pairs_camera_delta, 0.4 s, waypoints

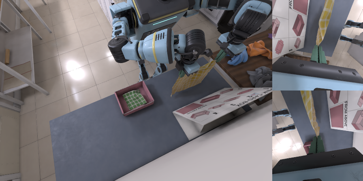R 232 -83 636, 10 43 90, 40 81 -43, 2. L 437 -168 663, 0 48 88, -40 -81 44, 2. Base. Camera 819, -6 -45 -89

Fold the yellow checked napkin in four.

R: position x=+4 y=+19 z=+4 rotation rx=-0.1 ry=+0.0 rz=+0.0 grip=-2 | L: position x=+9 y=+18 z=+6 rotation rx=+0.3 ry=+0.4 rz=-0.7 grip=+1 | base forward=+0 left=-1 turn_left=+0.0
